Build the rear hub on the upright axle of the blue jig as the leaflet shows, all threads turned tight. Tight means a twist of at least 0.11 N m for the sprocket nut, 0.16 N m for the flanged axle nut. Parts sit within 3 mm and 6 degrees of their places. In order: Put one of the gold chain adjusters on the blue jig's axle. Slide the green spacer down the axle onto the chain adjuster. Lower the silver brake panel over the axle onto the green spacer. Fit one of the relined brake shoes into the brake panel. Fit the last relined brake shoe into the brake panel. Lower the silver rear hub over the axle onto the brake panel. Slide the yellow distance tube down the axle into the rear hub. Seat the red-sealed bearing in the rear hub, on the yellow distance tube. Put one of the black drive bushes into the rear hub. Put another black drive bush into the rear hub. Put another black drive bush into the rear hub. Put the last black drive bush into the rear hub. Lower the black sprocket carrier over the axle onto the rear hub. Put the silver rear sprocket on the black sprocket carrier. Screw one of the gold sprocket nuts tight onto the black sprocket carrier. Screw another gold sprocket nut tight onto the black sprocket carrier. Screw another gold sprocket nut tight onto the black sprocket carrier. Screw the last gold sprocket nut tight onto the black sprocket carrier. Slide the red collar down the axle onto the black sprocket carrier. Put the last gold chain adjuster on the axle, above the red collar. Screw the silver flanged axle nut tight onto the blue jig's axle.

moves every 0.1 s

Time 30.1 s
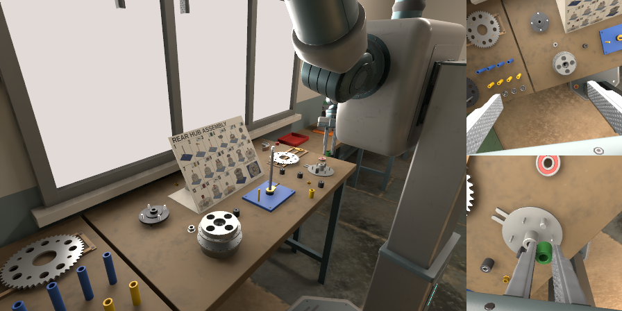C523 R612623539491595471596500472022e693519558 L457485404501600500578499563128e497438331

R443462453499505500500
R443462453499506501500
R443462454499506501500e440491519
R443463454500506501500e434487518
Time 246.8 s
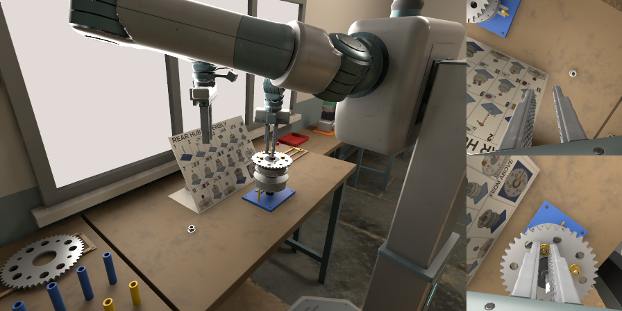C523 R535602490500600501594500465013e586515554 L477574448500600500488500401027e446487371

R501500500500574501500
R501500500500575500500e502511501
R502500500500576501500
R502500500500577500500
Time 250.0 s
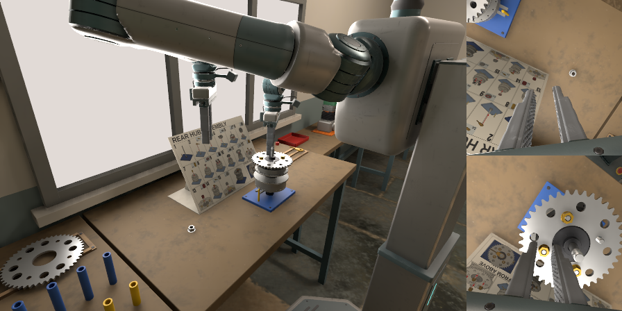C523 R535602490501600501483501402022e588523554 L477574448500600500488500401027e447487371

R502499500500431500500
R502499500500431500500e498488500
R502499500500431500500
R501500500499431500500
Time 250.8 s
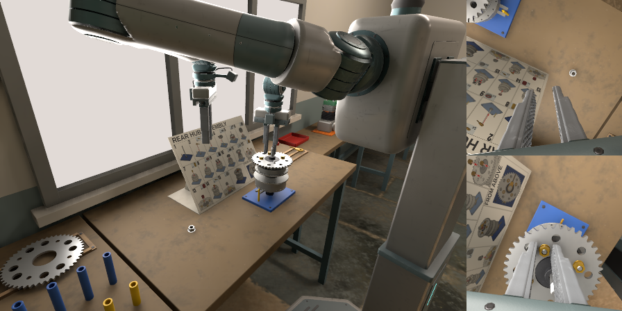C523 R535602490500600501593500463013e586515554 L477574448500600500488500401027e446486371

hold
hold
hold
R502499500500515500500
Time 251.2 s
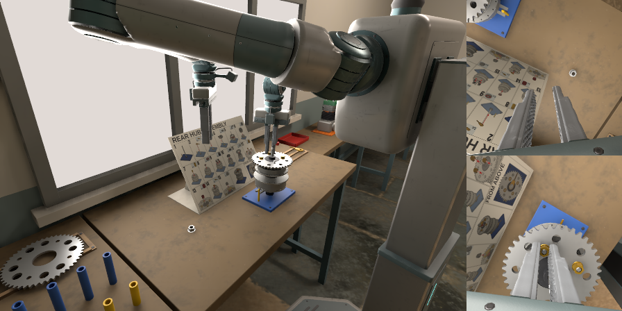C523 R535602490500600500593500464013e587515554 L477574448500600500488500401027e446486371

R501499500500538500500
R501499500500559500500
R502500500500570500500e502510501
R502500500500574501500
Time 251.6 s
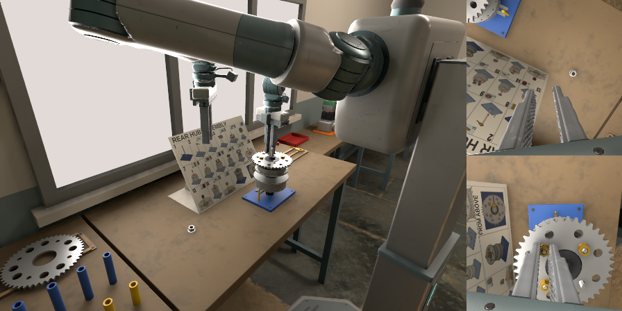C523 R535602490500600500555500416013e587518554 L477574448500600500488500401027e446487371

R502500500500575501500
R502500500501576500500
R502500500500576500500
R502500500500576500500
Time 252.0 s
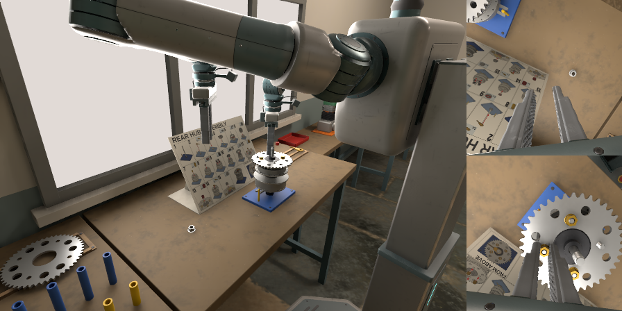C523 R535602490500600500473500404013e588522555 L477574448501600500488500401027e447487371

R502500500500576500500e502513499
R502500499501575500500
R502500499500575499500
R501500499500568500500
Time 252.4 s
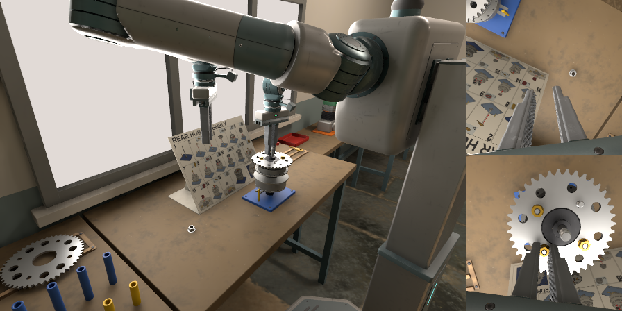C523 R535602490500600500410500457013e589526554 L477574448500600500488500401027e447487371

R499500499500557500500
R498499499500547500500
R496499499500541500500
R495499499500532500500e498505498
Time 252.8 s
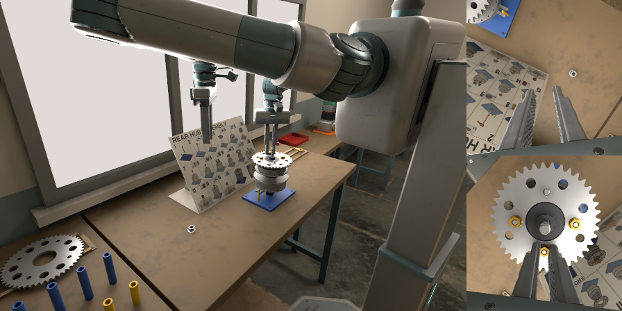C523 R535602490501600500400501509013e589531554 L477574448500600500488500401027e446487371

R495499499500520500500
R495499499500510501500
hold
hold
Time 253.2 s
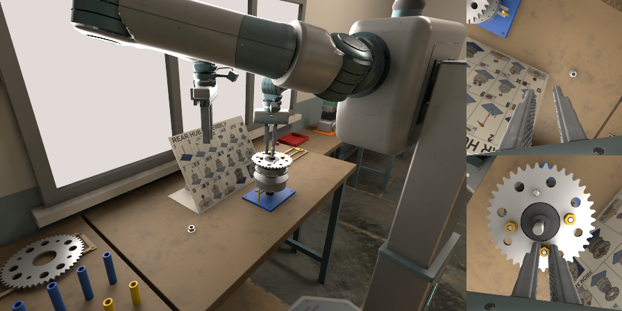C523 R535602490502600500402502521013e589531553 L477574448500600500488500401027e447487371

hold
R499499500500501502510
R502499500500501502513
R505499500
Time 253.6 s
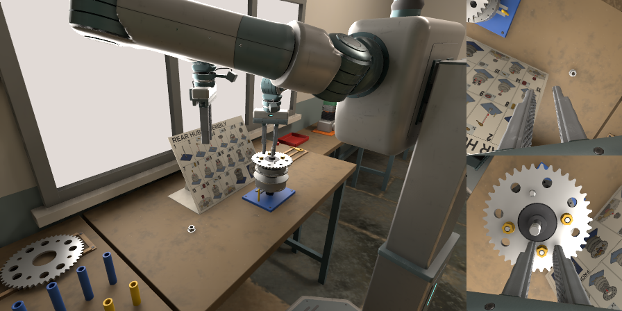C523 R534602490501600500402501522026e589531554 L477574448501600500488500401027e447487371

R506497500500500500508
R505490503500496500500
R503483509501490500500
R503484525503476500500
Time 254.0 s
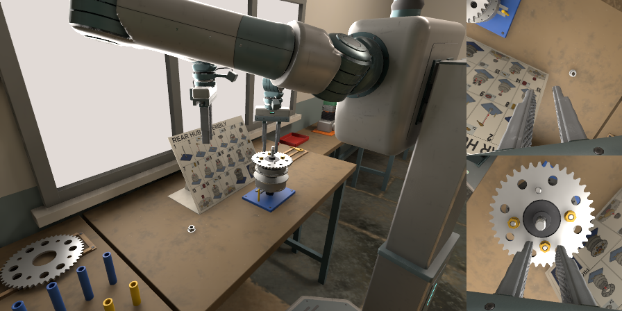C523 R535599491501600501401501516034e590529555 L477574448500600500488500401027e446487371

R503491543504462500500e522476516
R504502559505451501500e534475521
R505509567506445502500e540477522
R505514570506443503500
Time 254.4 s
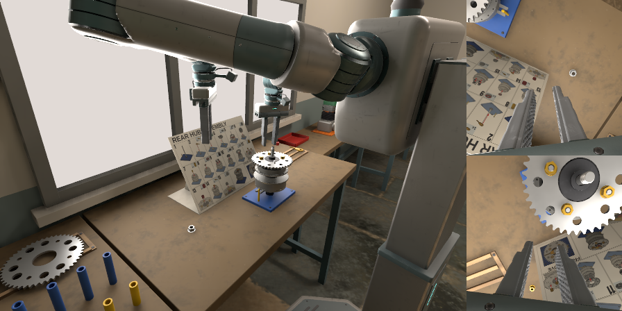C523 R536600510498600506407500463034e599522560 L477574448500600500488500401027e446487371

R505517571506442504500
R502520568505443505500
R499523563505444505500e546502514
R494526557504445506500e538503510
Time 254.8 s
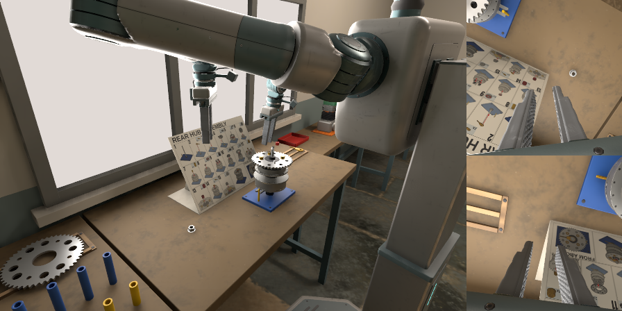C523 R537607532489599507448500415034e615520566 L477574448500600500488500401027e447487370

R489529551503447506500
R484532547502449507500
R480534542501452507500
R478534537501455506500
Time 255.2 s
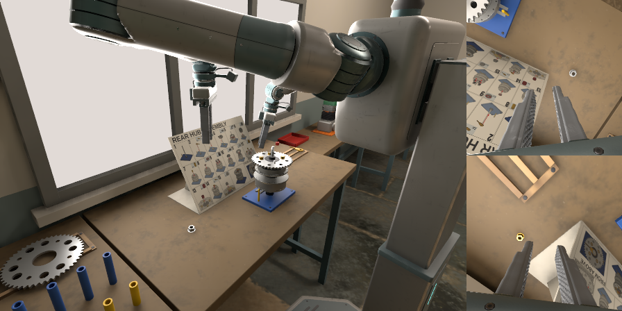C523 R531617547480598499502499400034e623524568 L477574448500600500488500401027e447487370

R477534534500457506500
R478535529499458506500
R481537525499458506500
R486536518499464505500
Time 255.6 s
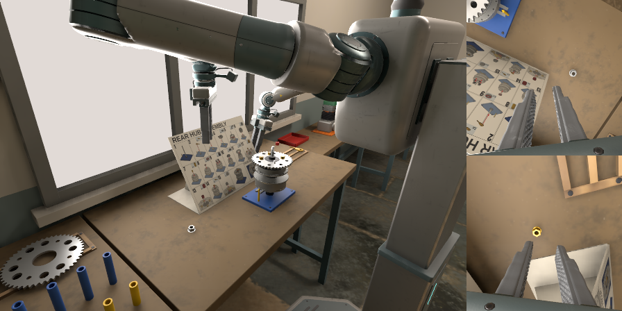C523 R524629557478597487548499412034e620532566 L477574448500600500488500401027e447487370

R491530511500476503500
R496521505500488502500
hold
hold
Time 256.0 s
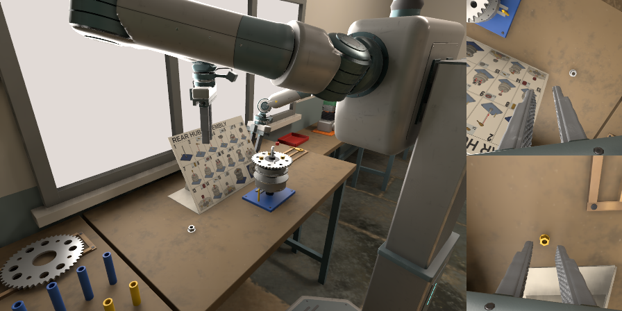C523 R522637559478596483561500420034e616538563 L477574448500600500488500401027e447487370

hold
R501499500
hold
R501500500
R501506500500499500500
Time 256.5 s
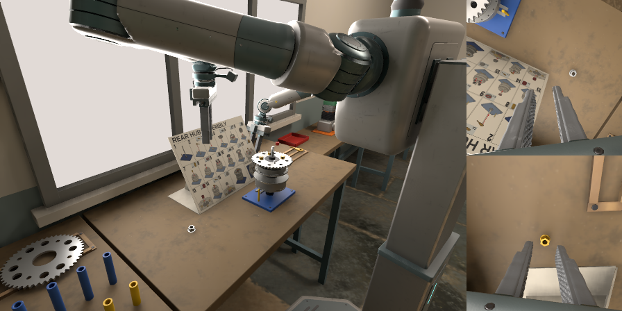C523 R522637559478596484561500420034e616539563 L477574448500600500488500401027e447487370

R501513500
R501518500
R501518500
R502513500
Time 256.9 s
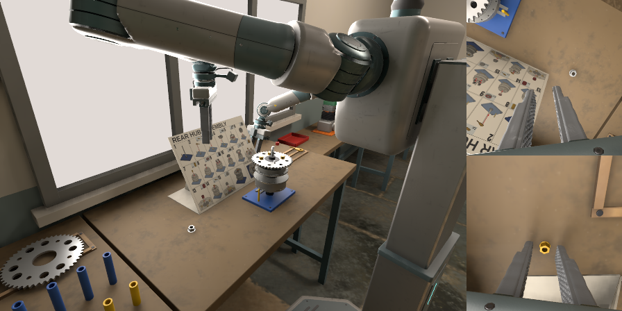C523 R522642559478596483561500421034e615542562 L477574448500600500488500401027e447487370

hold
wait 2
R502499499500500500465
hold
R501499500
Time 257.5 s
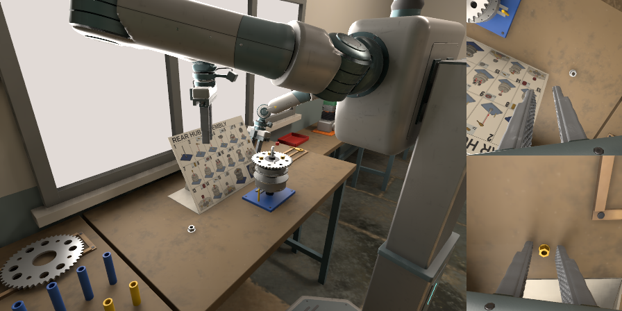C523 R522643559478596483561500421034e614543561 L477574448500600500488500401027e447487370

R501499500
hold
hold
hold
hold
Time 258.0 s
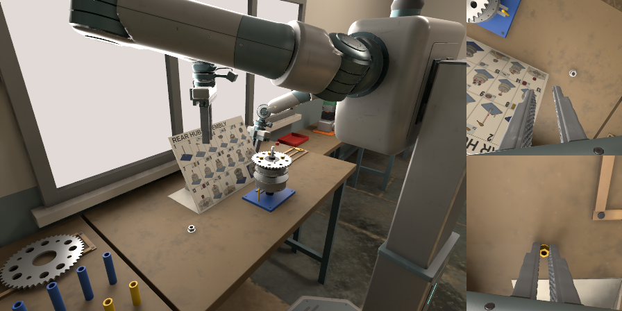C523 R522643559478596483561500421013e614543561 L477574448500600500488500401027e447487370

R503488496500495500500
R507476490500488500500
R517463476500474500500e508477509
R528456460500461500500e512471511
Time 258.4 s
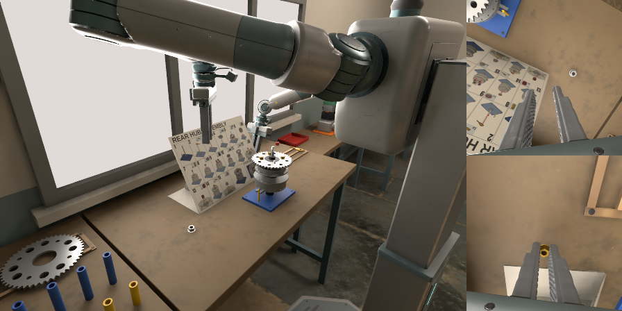C523 R525636555481596480574501432013e616539563 L477574448500600500488500401027e447487370

R537452447500450500500
R543450440499444500500
R544450437499443499500
R545450437499445499500
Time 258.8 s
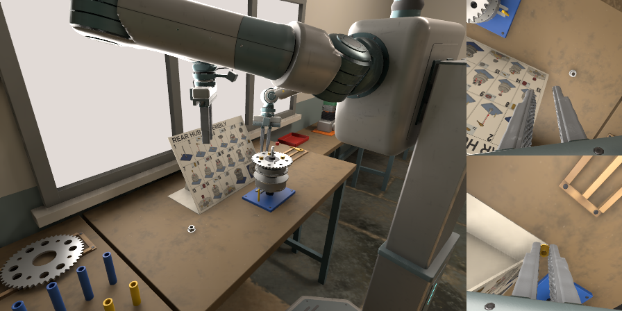C523 R537620536495596474599501486013e621529566 L477574448500600500488500401027e447487370

R544451435499447499500
R543453434499447499500e487472500
R540455432499445499500
R537458431500441499500
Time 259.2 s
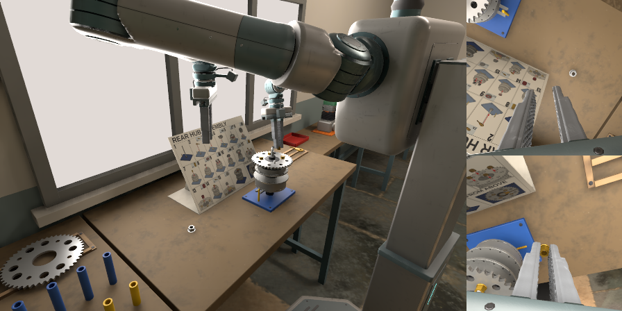C523 R550605515511596476589501545013e618520567 L477574448500600500488500401027e447487370

R531464431500438499500
R525470431500436499500e438484478
R515478430500435498500e424486468 Le500498503
R504483430500435499500e414488457
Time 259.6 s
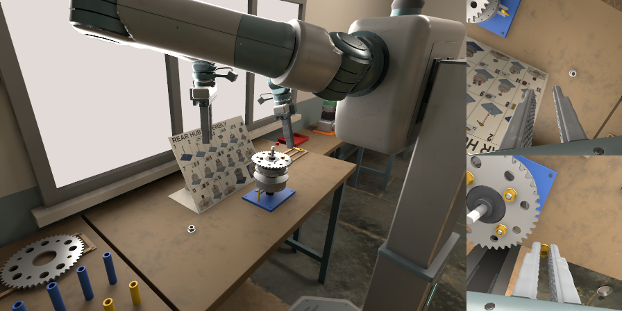C523 R557596492525596490537500593013e600514561 L477574448500600500488500401027e446487371

R487488434500435499500e409491446
R471490440499436499500
R458492452499442499500
R452495463499450500500
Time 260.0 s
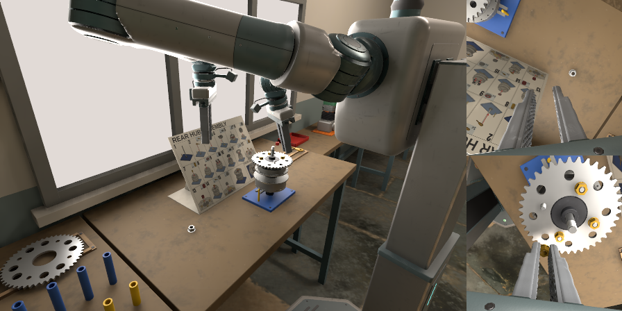C523 R547593473527596508468501595013e571511543 L477574447500600500488500401027e447487371

R458497477500464501500
R470498487500477502500
R484498494
hold
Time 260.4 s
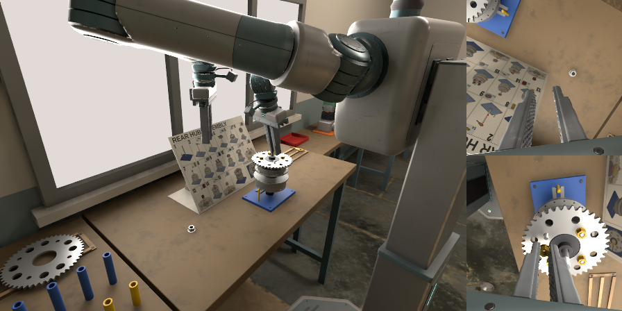C523 R537592469523596515445500583013e561511532 L477574448500600500488500401027e447486371

hold
hold
R501500500500500500500
hold
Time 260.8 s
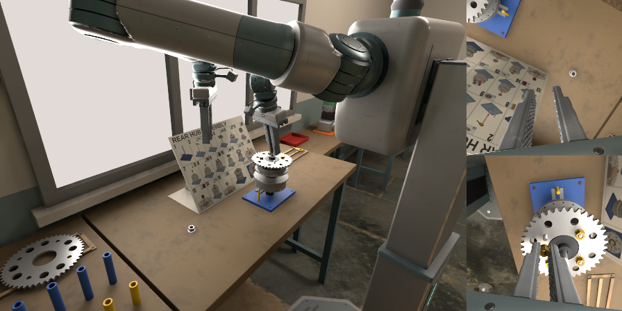C523 R536592469523596515444500583013e561510532 L477574448500600500488500401027e447487371

hold
R502508500
R502516500
R502519500
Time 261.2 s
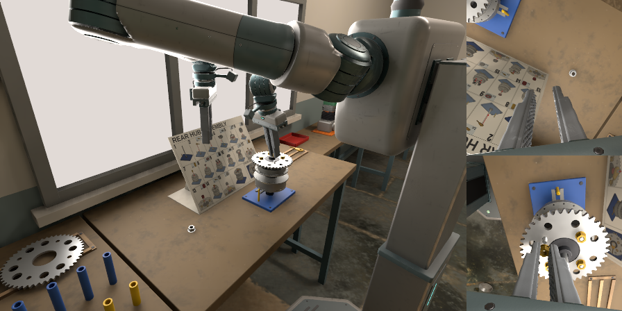C523 R537596469523596515444500583013e560512532 L477574448500600500488500401027e447487371

R502517500
R501514500
R502512499
R501508499
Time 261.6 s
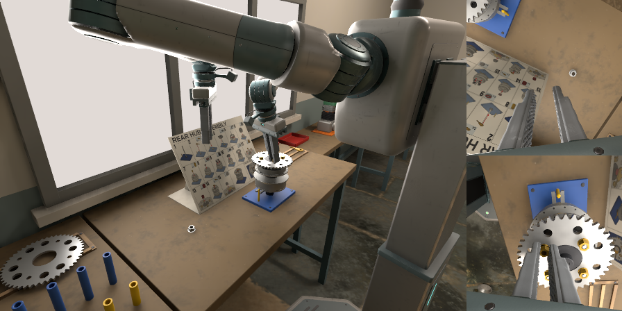C523 R537601469523596515444500583013e560516531 L477574448500600500488500401027e447487371

hold
hold
hold
R502499500499500500511
R502498500499500501500
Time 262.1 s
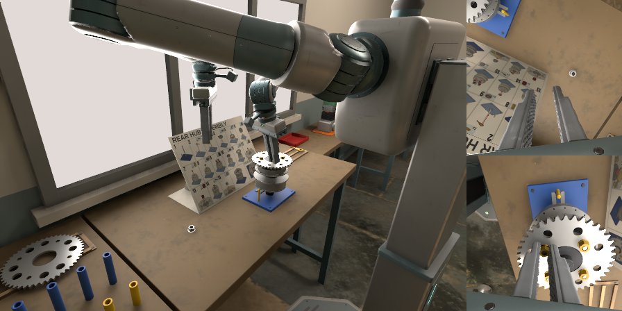C523 R536601469523596515444500583015e560516531 L477574448500600500488500401027e447487371

R502498500497500504500
R502499500494500509500
R502500500491500514500
R502500501489501517500
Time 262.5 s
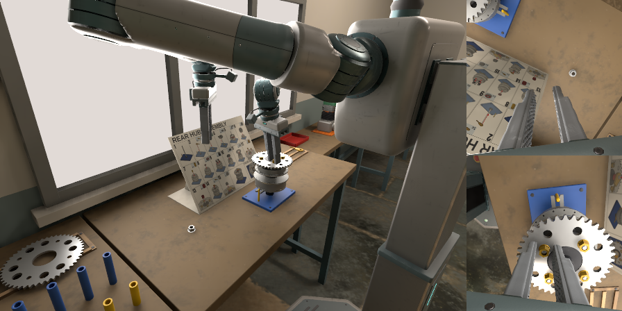C523 R536601469516598510444500583024e564517536 L477574448501600500488500401027e447487371

R502499500489500515500
R502499500492500511500
R501499499495500506500
R501500499
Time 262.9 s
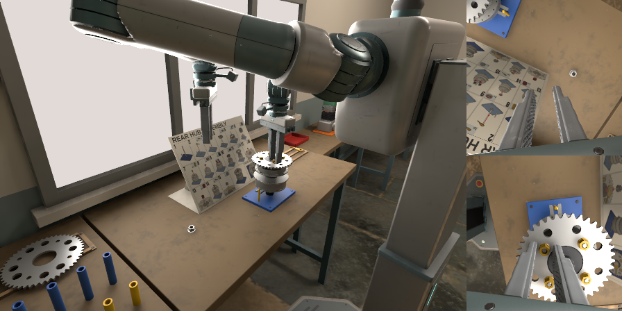C523 R537601469501600500444500583024e572519543 L477574448500600500488500401027e447487371

R501500499499500501500
hold
hold
hold
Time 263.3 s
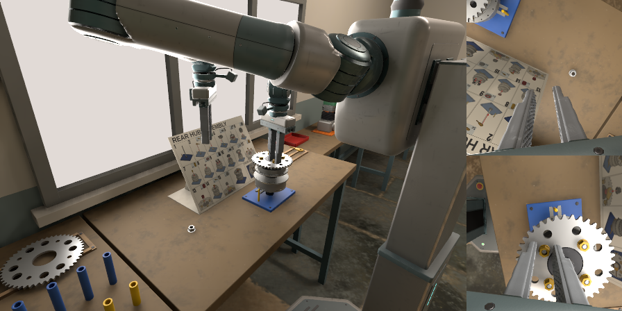C523 R537601469500600500444501583024e573519544 L477574448500600500488500401027e447487371

R502500500500500500476
hold
hold
R501499500
hold
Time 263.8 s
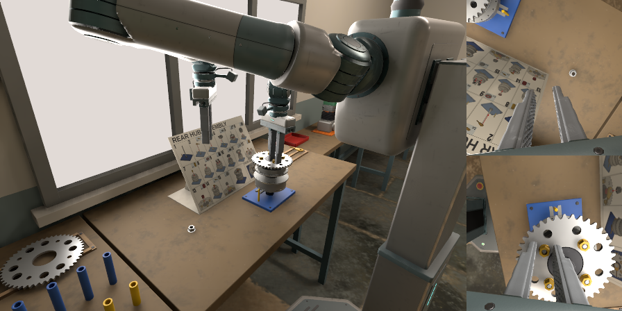C523 R537601469501600500444501583024e573520544 L477574448500600500488500401027e447487371

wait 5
R501500500
hold
hold
R501500500500523500500
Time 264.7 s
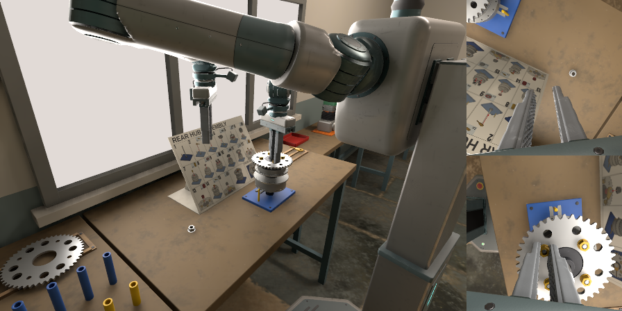C523 R537601469501600499445501583013e573520544 L477574448500600500488500401027e447487371

R501500500500547500500e502507501
R501501500500566500500
R501501500500572500500
R501501500500573500500
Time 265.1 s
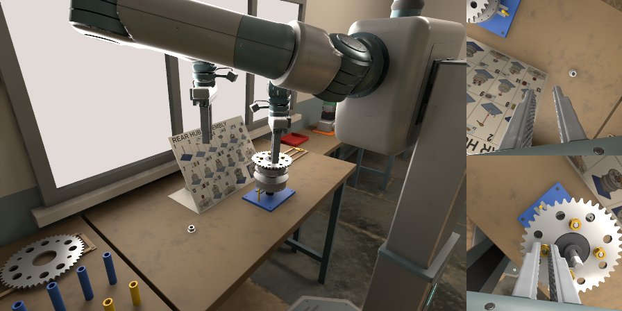C523 R537601469500600499511501599013e574522544 L477574448500600500488500401027e447487371

R501501500500574500500
R501501500500574500500
R501501500500575500500
R501501500500574500500
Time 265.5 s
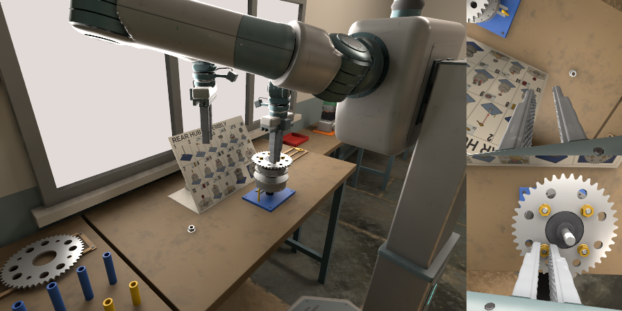C523 R537601469500600499581501559013e575528544 L477574448500600500488500401027e447487371

R501501500500574500500
R501501500500574500500
R501501500500575500500
R501501500500575500500
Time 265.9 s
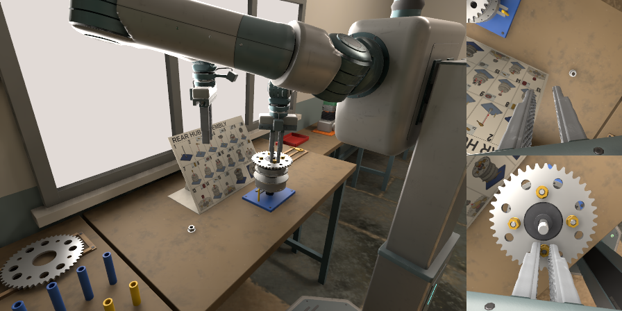C523 R536601469500600500598500479013e576534544 L477574448500600500488500401027e447487371

R501501501500575500500
R501501501500574500500
R501501501500574500500
R501501501500574500500
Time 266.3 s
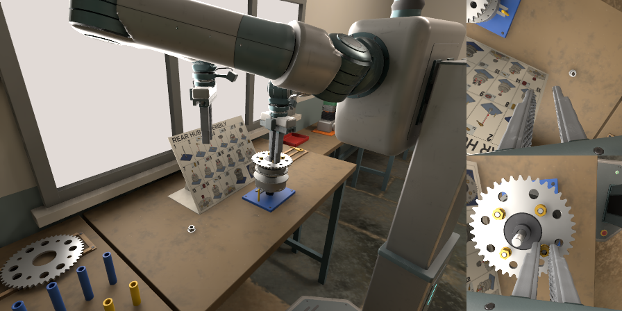C523 R536601469500600500550500413013e578541543 L477574448500600500488500401027e447487371

R501501501500575500500
R502501500500575500500
R502501500500575500500
R502501500500574500500
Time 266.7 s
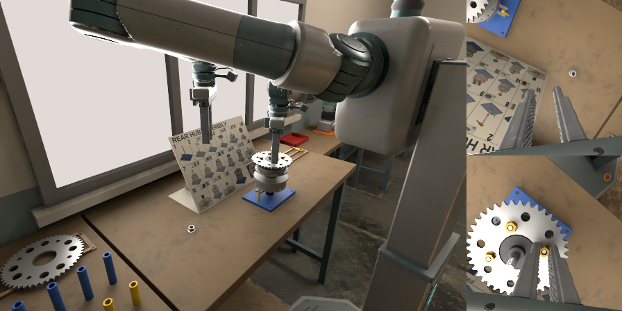C523 R536601469500600500469500405013e579549540 L477574448500600500488500401027e447487371

R502501500500574500500
R502501500500574500500
R502501500500574500500
R502501500500574500500
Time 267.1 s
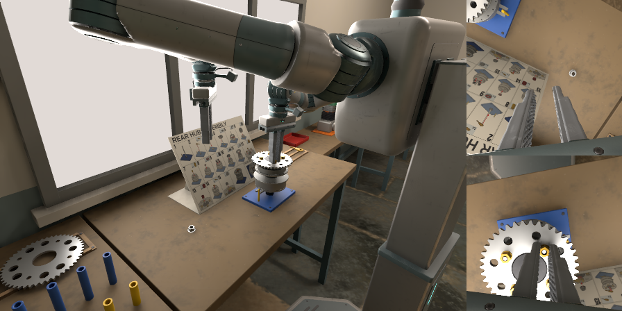C523 R537601469500600500409500459013e581558537 L477574448500600500488500401027e447487371

R502501500500571499500
R502501500500552499500
hold
R502501500500511500500
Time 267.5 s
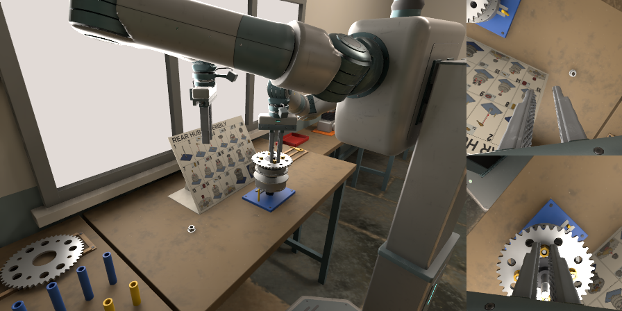C523 R537601469500600500401501513013e582565533 L477574448500600500488500401027e447487371

hold
hold
hold
R502501500500500500510
R502501500500500500509
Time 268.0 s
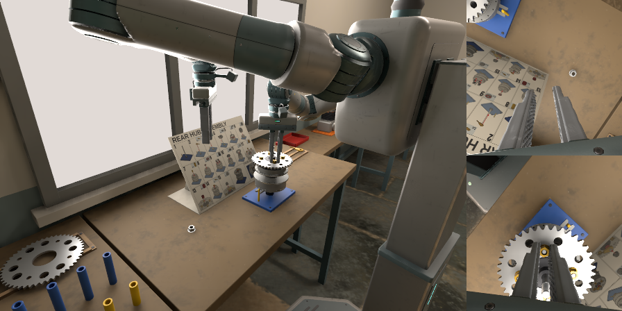C523 R537602469500600500401500514021e582565533 L477574448500600500488500401027e447487371

hold
hold
R501498500500486500500
R501498500500463500500
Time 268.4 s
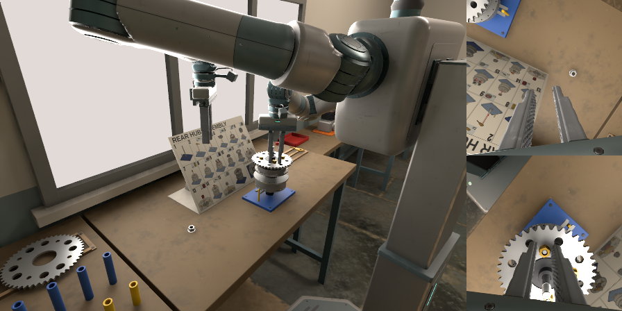C523 R537602469501600500401501512022e582565533 L477574448500600500488500401027e447487371

R501499500500442500500
R502499500500429500500
R502499500500425500500
R501499500500423500500
